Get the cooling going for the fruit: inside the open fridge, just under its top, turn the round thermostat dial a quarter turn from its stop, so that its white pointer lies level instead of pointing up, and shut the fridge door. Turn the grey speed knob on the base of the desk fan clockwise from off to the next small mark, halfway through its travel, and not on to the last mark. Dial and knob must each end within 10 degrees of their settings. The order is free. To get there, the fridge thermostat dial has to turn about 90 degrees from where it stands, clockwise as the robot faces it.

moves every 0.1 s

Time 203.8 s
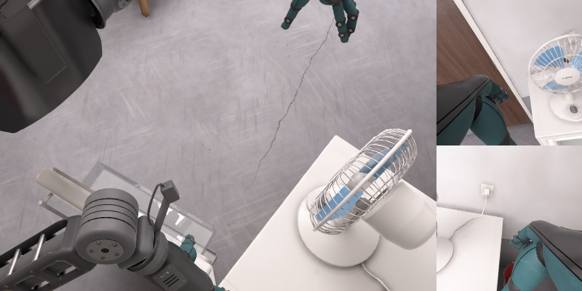C566 R493664264526594522555505417096t515488623i521606624m504606625r487607622e388658252 L546643376507599485407512534096t515512623i521394624m504394625r487393622e489624474

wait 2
Li501500500r500511501
Li502500500m501500500r500542494
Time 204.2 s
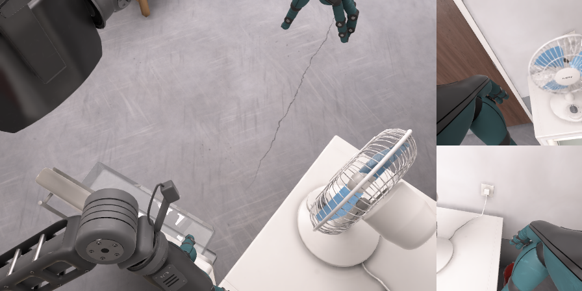C566 R493664264526594522555505417096t515488623i521606624m504606625r487607622e388658252 L546643376507599485407512534096t515512623i521394624m504394625r487395622e489624474

Lm502500500r502564467
Lr503552448
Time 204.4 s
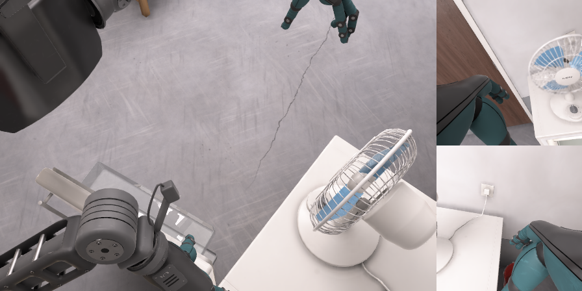C566 R493663264526594522555505417096t515488623i521606624m504606625r487607622e388658252 L546643376507599485407512534096t515512623i523395624m505394625r488436614e489624474

Li501500500r503524455
Lr501503475
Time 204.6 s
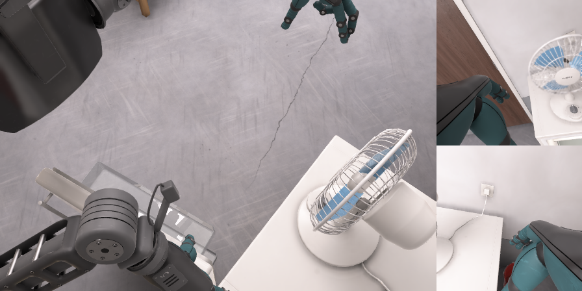C566 R493663264526594522555505417096t515488623i521606624m504606625r487607622e388658252 L546643376507599485407512534096t515512623i523394624m506394625r490460575e489624474

Lr500500492
Rt500501500i500499500m500499500r500499500 Lt500499500i500501500m500501500r500500496
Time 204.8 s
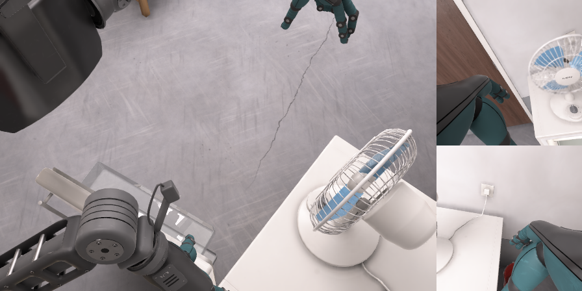C566 R493664264526594522555505417096t515488623i521606624m504606625r487607622e388658252 L546643376507599485407512534096t515512623i524395624m506394625r490460568e489624474

R496504500501501501500t500512501i500488501m500488500r500488500 L498504498500503499500t500488501i500515501m500512500
R491511500502503502500t500511501i500487501 L496511496499507496500i500515501
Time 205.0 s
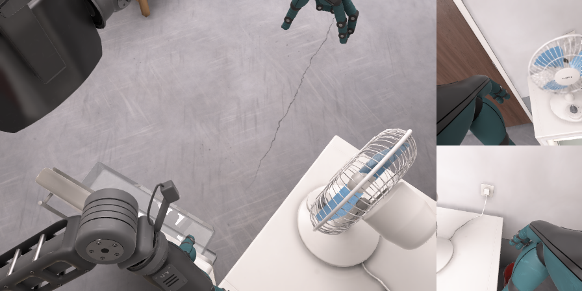C566 R493664264525594523555505417096t515491624i521602625m504603625r487603622e387658252 L546643375508598484407513535096t515509624i524399625m506397625r490460566e489625474

R484519499503506503500t500514501i500487501m500488500r500489500 L493519493499511493500t500486501i500513500m500512500
R479525499503508503500t500513500i500488500m500488500r500488500 L491525491499515491500t500488500i500511500m500512500
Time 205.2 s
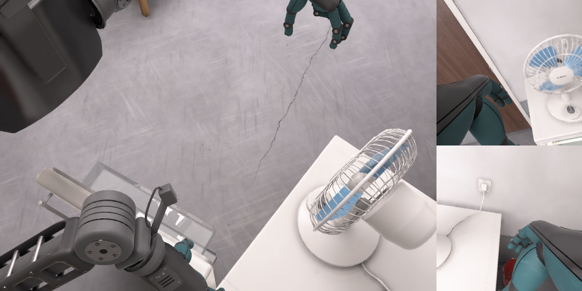C566 R490667264525594524552508415079t515500624i521592626m504594625r488595622e385660251 L545646374511598483411517542077t515500624i524410625m506406625r490460566e489629476

R477528500504509504500t500513500i500489500m500488500r500488500 L490528489499517491500t500487500i500505500m500512500
R476530500505509504500t500512500i500490500m500488500r500488500 L489530489498518490500t500494500i500505500m500511500
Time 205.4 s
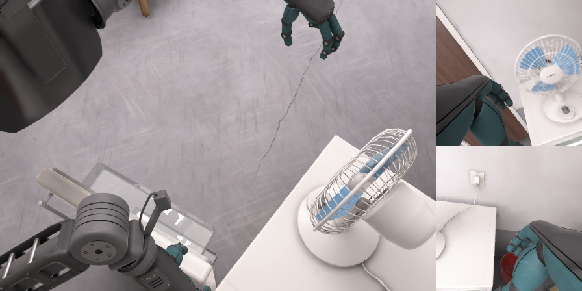C566 R485673264524594524546511412062t515509624i521584626m504586625r488587622e382662250 L543652372515597481418523552063t515492624i524416625m506414625r490460566e490635478

R476529501505509504500t500511500i500489500m500488500r500488500 L489531489498517489500t500495500i500504500m500505500
R476529501504509504500t500510500i500488500m500488500r500488500 L489532489498517489500t500497500i500503500m500501500
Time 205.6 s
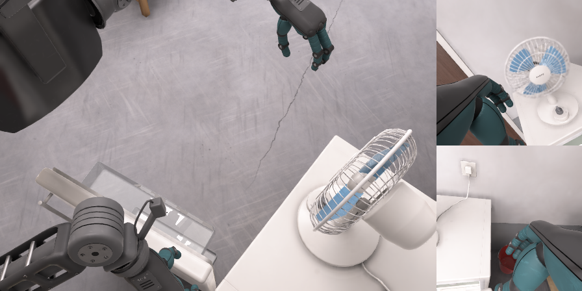C566 R482678264523594526541514410053t515513624i521580626m504581625r488582622e378665249 L542657370519596479424528559057t515489624i524416625m506418625r490460566e491642481

R477529501504509504500t500509500i500487500m500488500r500488500 L490533488498517489500t501486499i500507500m500505499r500499498
R477530501504510504500t500509500i500487500m500488500r500488500 L490533489497517489500t500497500i500502500m500503500r500499500
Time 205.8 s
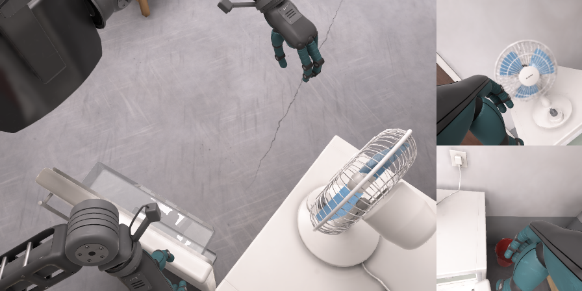C566 R476685264523594527534519408035t515521624i521570626m504572625r488572622e374667248 L539665366525593474437536569051t515485624i524420625m506419625r490460565e491650482

R477530502505510504500t500510500m500488500r500488500 L490535489496516488500t501489499i500507500m500507499r500500498
R477530502505510504500t500511500i500493500m500494500r500494500 L490538489496515488500t499506500i500498500m501498500r500500501
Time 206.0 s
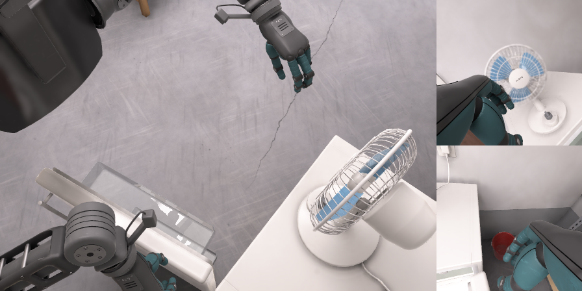C566 R471691265522593529526523406023t515526625i521563626m504564626r487565622e371669248 L537672364529590469449542575044t516481624i524422625m506423625r490459565e490658484

R477529502504510504500t500504500m500495500r500496500 L490540488495515488500
R478530503504510503500t500504500r500498500 L490541488494514487500e489534506
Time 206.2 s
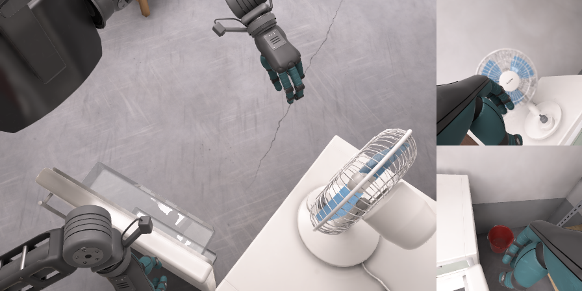C566 R467696265522593530521525406015t515531625i521561626m504562626r488562622e367671248 L536678362532588465458547578044t515481624i524423625m506423625r490460565e488666485

R478530504504510503500t500503499i500497499m500497499 L490543487493513486500e489528506
R478531504505511503500t500502500i500500499m500499500 L489545487493512485500e490528502
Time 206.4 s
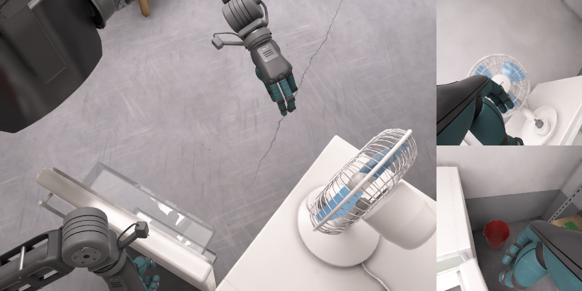C566 R462703266522592531512529405012t515533625i521559626m504559625r488560622e364674248 L534688358538581456473555579051t515486624i524420625m507420625r490459566e486672486

R479530504505511503500t500501500 L489547485493511485500e489540498
R479531504505511503500i500501500m500501500 L489549483492509484500e485556491
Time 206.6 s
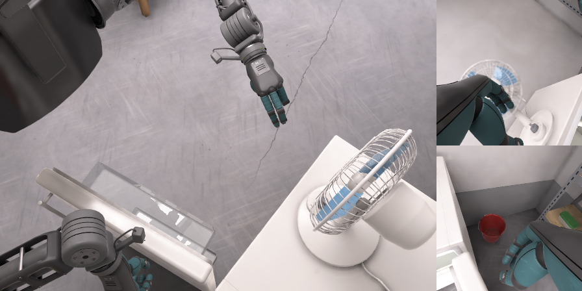C566 R458708267523592532505532405010t515534624i521559625m504559625r488560622e360675248 L532695356541576450483560578051t515486624i524420625m507420625r490459566e484679486

R479531505504511503500 L488550480492507483500
R478531505504511503500 L486551478493505482500
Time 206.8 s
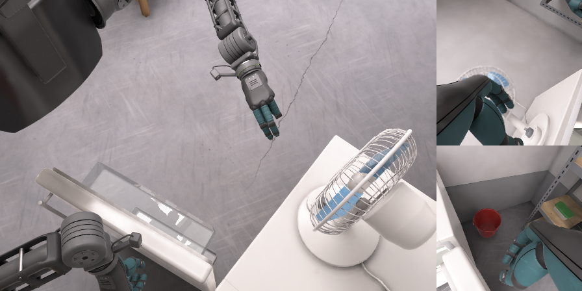C566 R453716268524591533495535407011t515534625i521559625m504560625r488560622e357678248 L529707351548566442498567574051t515486624i524420625m507420625r490459566e480693483

R479531506505511503500 L486549476494503480500
R480532506505512502500 L486548474496501480500
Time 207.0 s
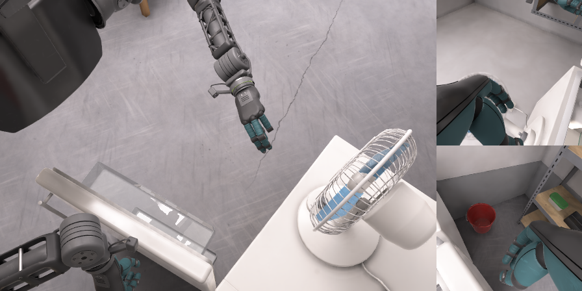C566 R449722269525591534487538408011t515534625i521559625m504560625r488560622e354679249 L527717346555556438509569571052t515486624i524420625m507420625r490459566e473707478

R481531507505512502500 L485547473497500480500
R481531507505512502500 L485545472498499480500
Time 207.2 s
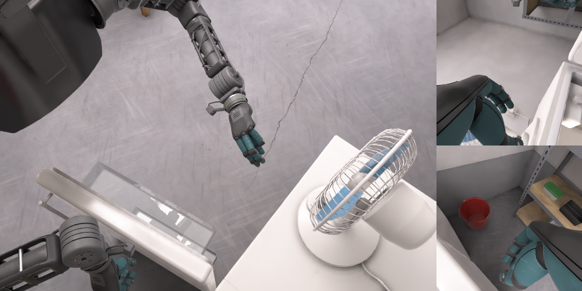C566 R446727270526590535481540410011t515534625i521559625m504560625r488560622e351681249 L525724341560549437517569570052t515486624i524420625m507420625r490459566e465719471

R481531508505512502500 L485544472499499480500
R481531508505512502500 L485542472499500480500
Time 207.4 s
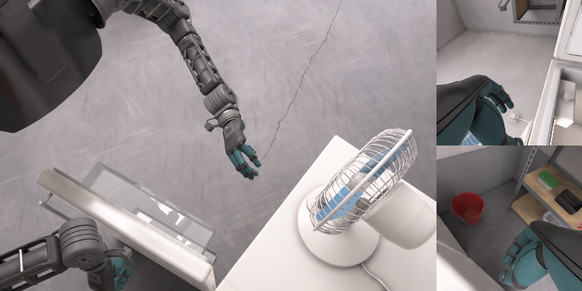C566 R442733272528589536473543414011t515534625i521559625m504560625r488560622e348683250 L522733335567539437526567569052t515486624i524420625m507420625r490459566e457728463

R482531509505512501500 L485542473500500480500
R483530510505512501500 L485542474500500480500
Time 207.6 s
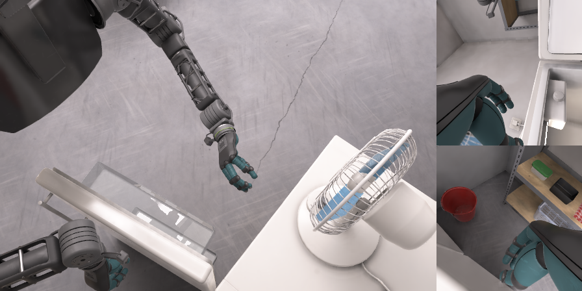C566 R438741274531588537464546419011t515534625i521559625m504560625r488560622e345685251 L518743328572526436538562569052t515486624i524420625m507420625r490459566e450734455

R483530510505512501500 L485541474500500480500
R484530511505512501500 L486540474501500480500
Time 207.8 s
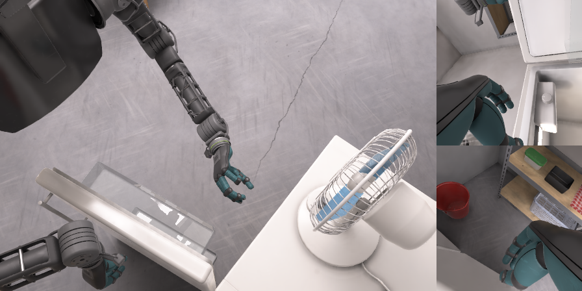C566 R434747276533587537457549424011t515534625i521559625m504560625r488560622e343686252 L515751323575515436547556569052t515486624i524420625m507420625r490459566e445738446

R485527510505511501500 L488535477502500482500
R488521509504509500500 L490528482502500485500
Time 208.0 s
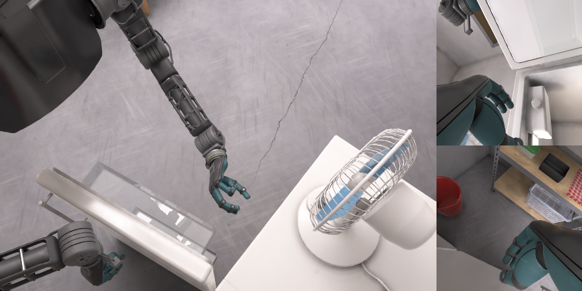C566 R432752278535586537452551429011t515534625i521559625m504560625r488560622e341688253 L513756319577508436552550569052t515486624i524420625m507420625r490459566e442740438

R493514506503506500500 L493518489502500490500
L497508495
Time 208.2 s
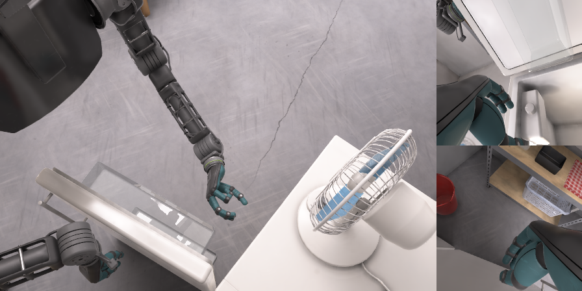C566 R429756280538585537447553433011t515534625i521559625m504560625r488560622e339688253 L510762315577500436558543569052t515486624i524420625m507420625r490459566e441740434

R500501501500500500500
hold
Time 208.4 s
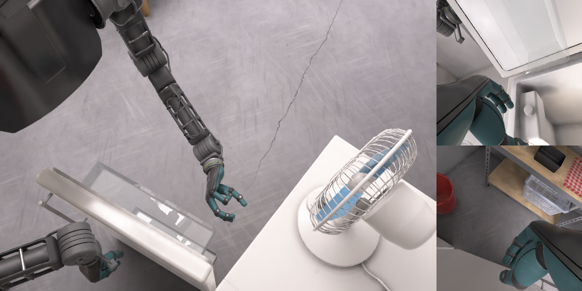C566 R429757280538585537447553434011t515534625i521559625m504560625r488560622e339688253 L510762314577500436558542570052t515486624i524420625m507420625r490459566e441740434

hold
L499500491t500499500m500501500
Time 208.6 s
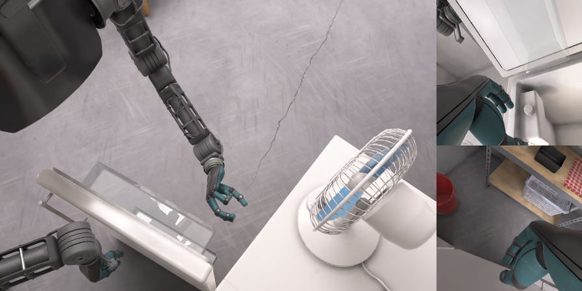C566 R429757280538585537447553434011t515534625i521559625m504560625r488560622e339688253 L510762315577500436558542570052t515486624i524420625m507420625r490459566e441740434

L498499480t501491500i500504500m499503500
L497497468t500496500m500504500
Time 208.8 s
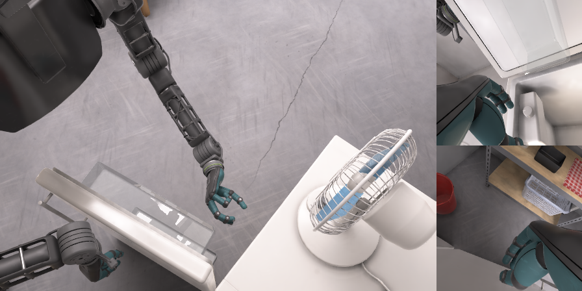C566 R429757280538585537447553434011t515534625i521559625m504560625r488560622e339688253 L510762311577500436558542570049t515485624i524421625m507421625r490459566e441741431

L497497462t501490499i500505499m500504499r500500499
L500498460t500501500i500501500m500500501r500501500
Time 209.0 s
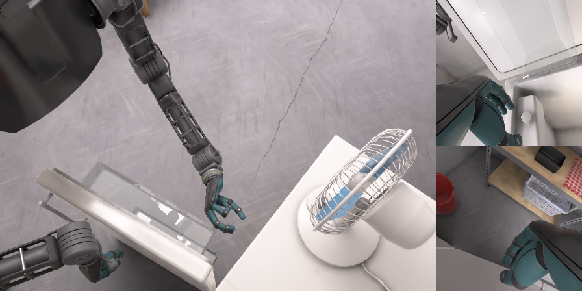C566 R429756280538585537447553433011t515534625i521559625m504560625r488560622e339688253 L509761304577500436558542570042t515480624i524424625m507424625r490459566e442741425

L504498461m500500501
L511498469r500500501
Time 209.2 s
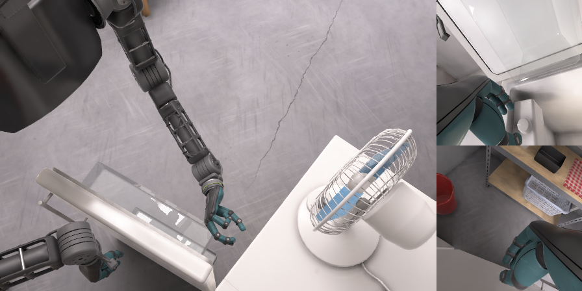C566 R429757280538585537447553433011t515534625i521559625m504560625r488560622e339688253 L510761296577500436558542570042t515480624i524424625m506423625r490460566e444740417

L514499479
L511501491
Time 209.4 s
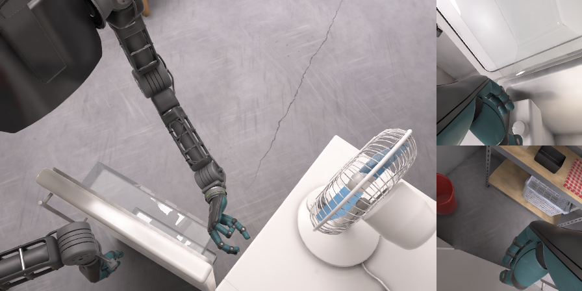C566 R429756280538585537447553433011t515534625i521559625m504560625r488560622e339688253 L512761291577500436558542570043t515482624i524424625m506423626r490460566e447739412

hold
L500500500
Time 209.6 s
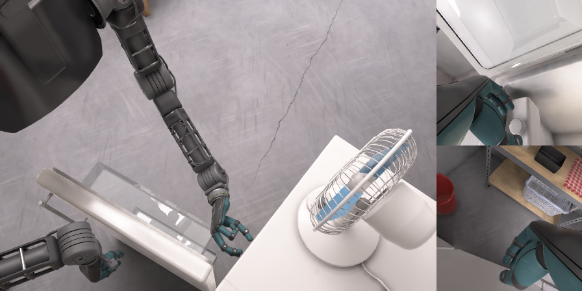C566 R429756280538585537447553433011t515534625i521559625m504560625r488560622e339688253 L514761290577500436558542570043t515482624i524424625m506424626r490460566e448739411

hold
hold
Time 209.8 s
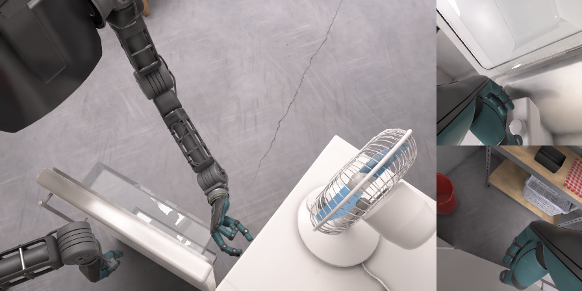C566 R429756280538585537447553433011t515534625i521559625m504560625r488560622e339688253 L514761290577500436558542570043t515482624i524424625m506424626r490460566e448739411

hold
L505499494t500495500i500505500m500506500
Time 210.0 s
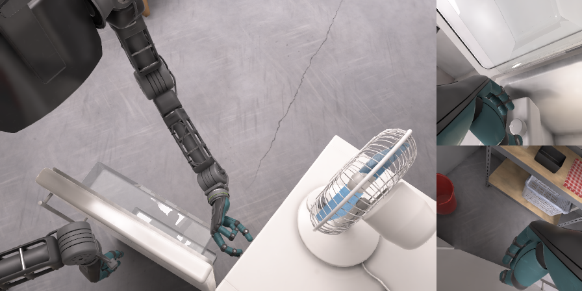C566 R429756280538585537447553433011t515534625i521559625m504560625r488560622e339688253 L514761290577500436558542570043t515482624i524424625m506424626r490460566e448739411

L510497488
L513496486i500505500m500506500
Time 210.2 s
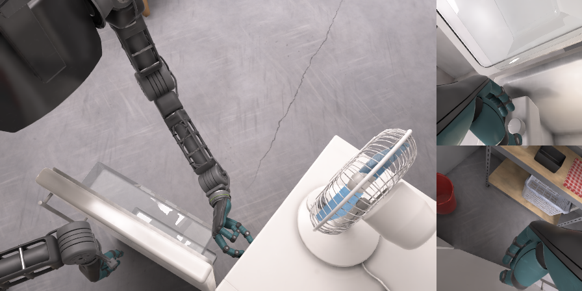C566 R429757280538585537447553433011t515534625i521559625m504560625r488560622e339688253 L516760288577500436558542570036t515479624i524427625m506428626r490460566e449738408

L511498490t500496500i500505500m500506500
L506501496i500505500m500506500
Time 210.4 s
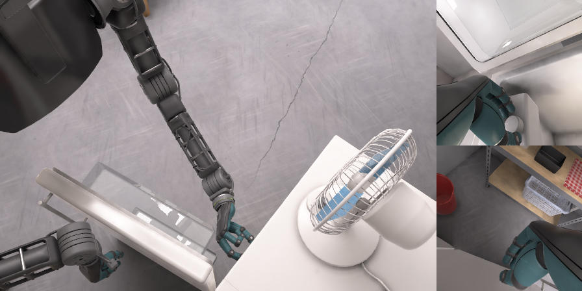C566 R429756280538585537447553433011t515534625i521559625m504560625r488560622e339688253 L518759285577500436558542570032t515477624i524430625m506431626r490460566e451737406

L502501499t500502500i500505500m500506500
Li500505500m500506500
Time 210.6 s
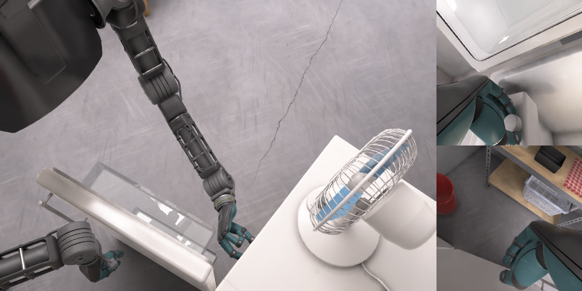C566 R429757280538585537447553433011t515534625i521559625m504560625r488560622e339688253 L519760285577500436558542570027t515476624i524433625m506435626r490460566e452737405

Li500505500m500506500
Lt500501500i500505500m500506500
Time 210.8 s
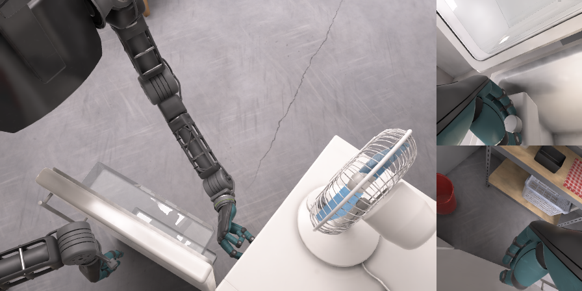C566 R429756280538585537447553433011t515534625i521559625m504560625r488560622e339688253 L519760285577500436558542570027t515478624i524435626m506437626r490460566e452737405

Li500505500m500500499
Li500506500
